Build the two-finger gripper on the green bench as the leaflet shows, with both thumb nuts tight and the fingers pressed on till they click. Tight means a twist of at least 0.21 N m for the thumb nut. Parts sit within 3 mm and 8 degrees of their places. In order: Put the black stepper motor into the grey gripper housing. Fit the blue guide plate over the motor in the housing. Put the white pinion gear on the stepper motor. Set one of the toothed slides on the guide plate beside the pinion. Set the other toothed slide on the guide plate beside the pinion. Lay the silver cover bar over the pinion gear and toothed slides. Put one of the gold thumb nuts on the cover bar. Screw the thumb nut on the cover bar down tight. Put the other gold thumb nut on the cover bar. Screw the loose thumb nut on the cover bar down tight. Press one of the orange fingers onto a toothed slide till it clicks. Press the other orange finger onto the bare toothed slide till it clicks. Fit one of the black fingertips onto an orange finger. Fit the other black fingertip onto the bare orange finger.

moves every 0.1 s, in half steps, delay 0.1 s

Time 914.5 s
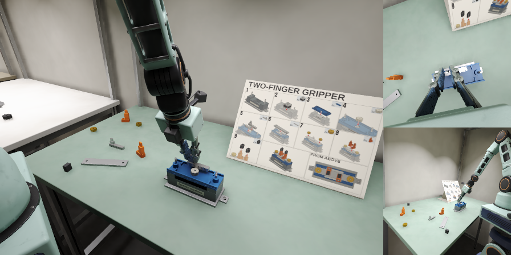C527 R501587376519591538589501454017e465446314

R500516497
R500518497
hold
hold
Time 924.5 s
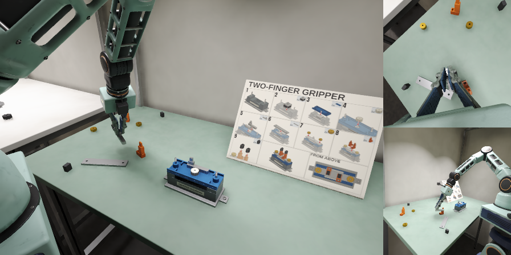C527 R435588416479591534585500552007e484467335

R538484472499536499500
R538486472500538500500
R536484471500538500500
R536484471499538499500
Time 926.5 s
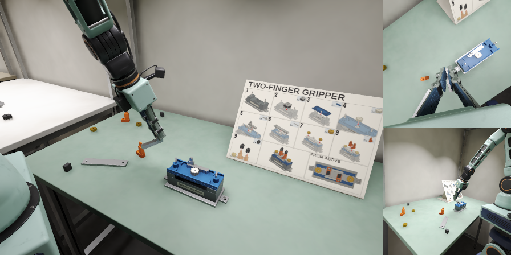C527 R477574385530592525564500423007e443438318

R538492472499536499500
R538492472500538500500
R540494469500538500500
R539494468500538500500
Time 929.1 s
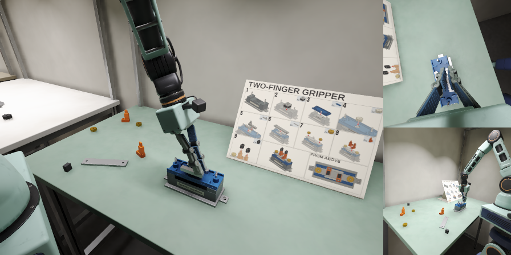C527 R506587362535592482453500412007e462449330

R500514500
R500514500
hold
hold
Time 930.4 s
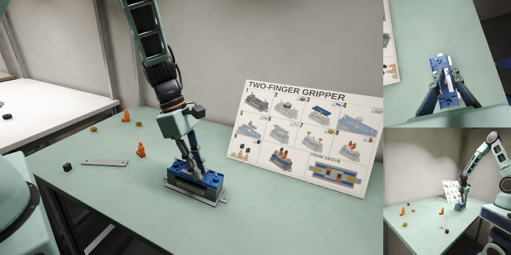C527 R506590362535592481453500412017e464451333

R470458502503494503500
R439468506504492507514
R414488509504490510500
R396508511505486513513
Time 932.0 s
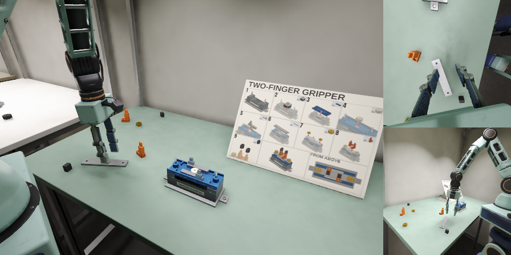C527 R431595391504600499491500400052e453454348

R457522539502490510500e508530538
R476520522e503520525
R492512509
hold
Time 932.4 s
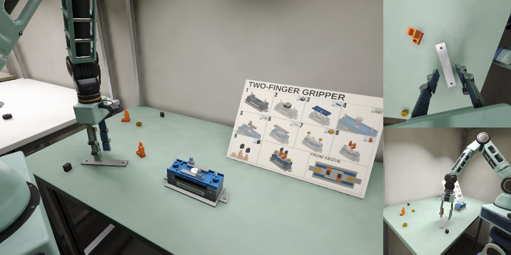C527 R424599397500600500495500400052e454458354

hold
hold
hold
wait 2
R500514500
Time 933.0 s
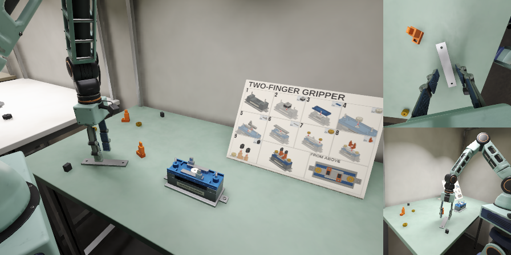C527 R424599397500600500495500400052e454459354

R500528500
R500532500
R500528500
R501522499
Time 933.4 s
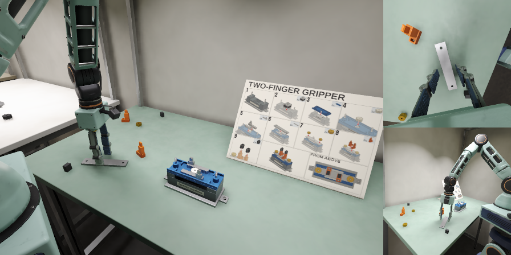C527 R424604397500600500495500400052e453461357

R500514500
hold
hold
R500500500501500501468
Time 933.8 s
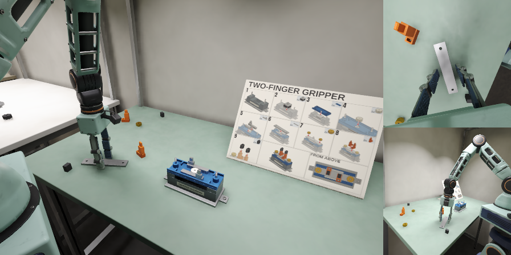C527 R424607397500600500495500400052e452463360

hold
R500500500500500500500
hold
hold
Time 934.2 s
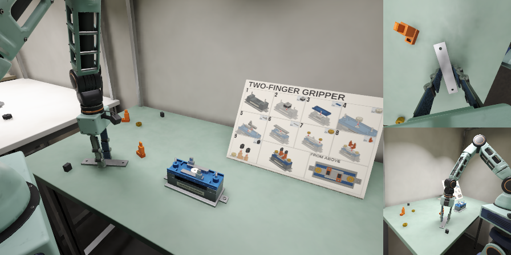C527 R424608397500600501495501400031e452463359

hold
hold
hold
R500480500
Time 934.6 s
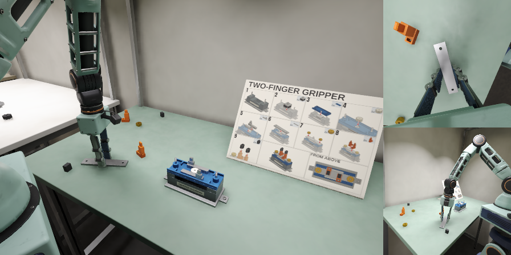C527 R424608397500600501495501400031e452463359

R506460500500504500500
R528440499500508500500
R550432500500510500500e534466438
R572440500499512501500
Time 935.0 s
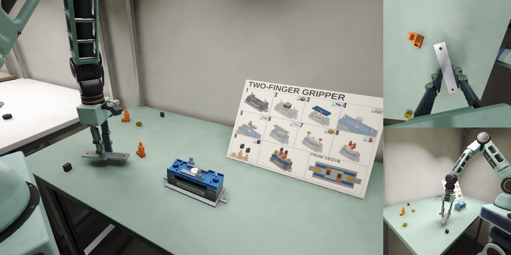C527 R428598397500600501491501400031e454458353

R589456500499512501500
R598468497500512500500
R597474494499512499500
R597474488499514499500
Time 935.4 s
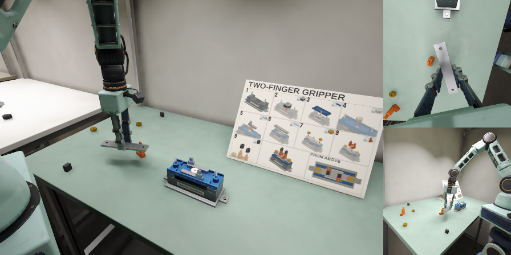C527 R447588397499600501482501402031e462453340

R597474482499514499500e530494451
R596474475500512500500
R594474468500512500500
R591474460500514500500
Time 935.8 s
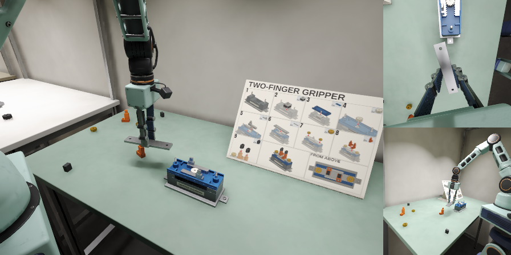C527 R469583393499600501473500404031e469452330

R587474453500512497500
R582474449500512497500e506488450
R579476443499514499500
R579482440500512500500
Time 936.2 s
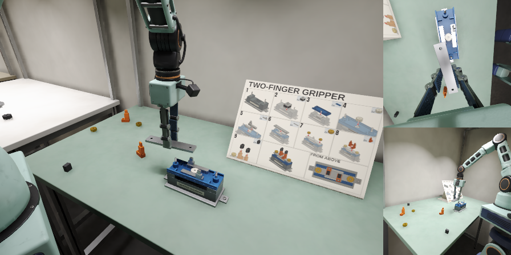C527 R490576380500600501462501408031e471449316

R575492442500512500500
R560512449499510499500
R543530464499508499500
R524532481499506499500
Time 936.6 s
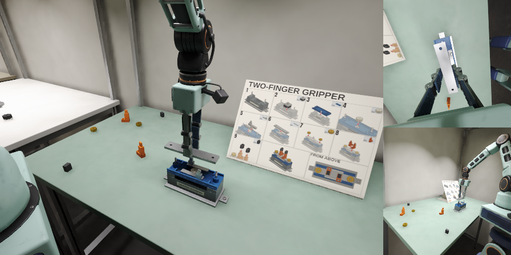C527 R503579370500600501455501411031e474450310

R510522493
R500510500
R499504501500500500500
R500500500
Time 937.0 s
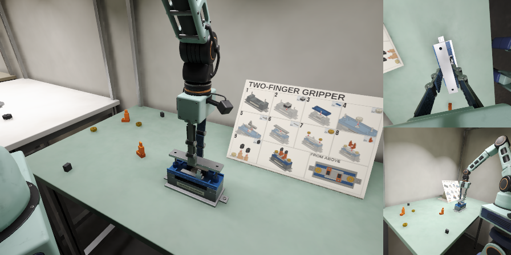C527 R504582369500600501454501411031e476451311

hold
hold
hold
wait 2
R499506499e507506496
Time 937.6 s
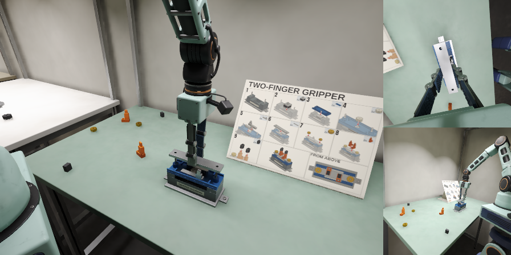C527 R504582369500600501454500411031e476451311

R499514499
R500518500
R500522500
R500524500
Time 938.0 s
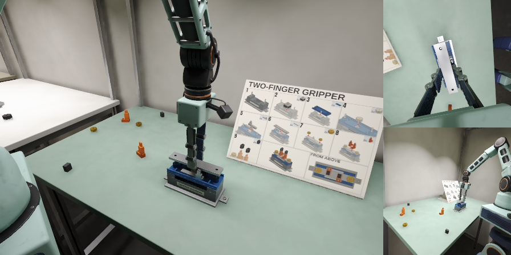C527 R504586369500600500454500411031e478453312

R500526500
R500520500
R499514501
hold
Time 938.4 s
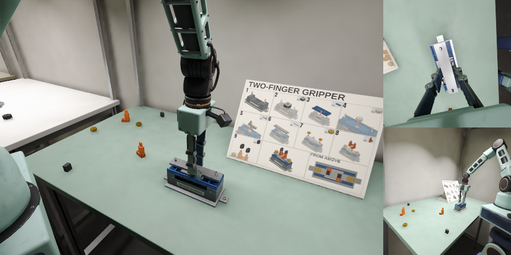C527 R504590369500600501454500411031e480455314

hold
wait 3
R500504500
R500502500500500500510
R500500500
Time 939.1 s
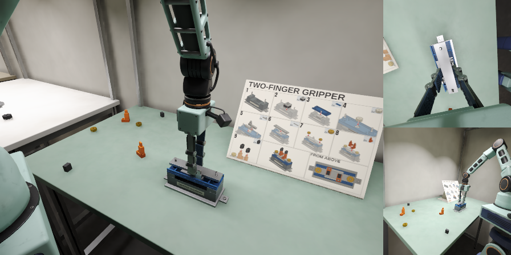C527 R504590369500600501454501411031e480455314

hold
hold
hold
hold
R499478501500498500500
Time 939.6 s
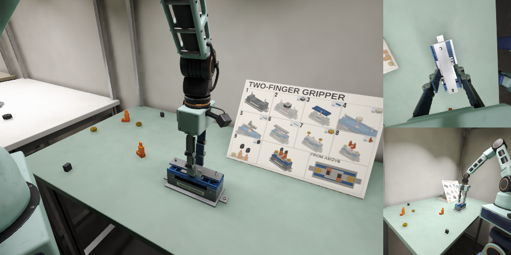C527 R504590369500600501454501411041e480455314

R496452504500496500500
R486432520500490500500
R474424539500484500503e469478492
R460440564499482501500
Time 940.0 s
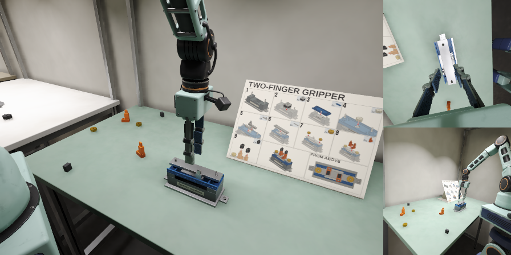C527 R501576373500600501461501408043e473450311

R449464582499482501500
R443488592500482500500
R441504590500482500500
R441516588501482501500e518530559
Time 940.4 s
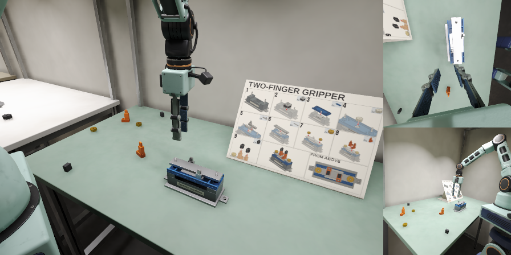C527 R489572392500600500474500404044e473451321

R442522589501482501503e520536563
R442524589500482500500e511538569
R441524590501482499504e504538573
R442526589503482500500
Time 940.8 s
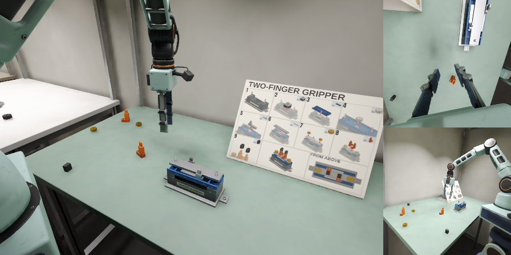C527 R478576409500600499485499401048e475458333

R445528586503482500500
R445528586503480500500
R442526589503480500500
R442526589500482500500e482560574
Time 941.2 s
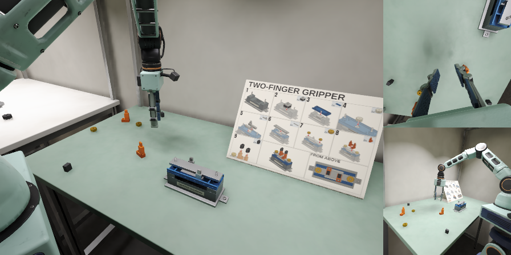C527 R465582428500600500500500400048e474467350

R442526589501482499500e476562571
R444528587503482500500
R444528587503482500500
R444530587503482500500
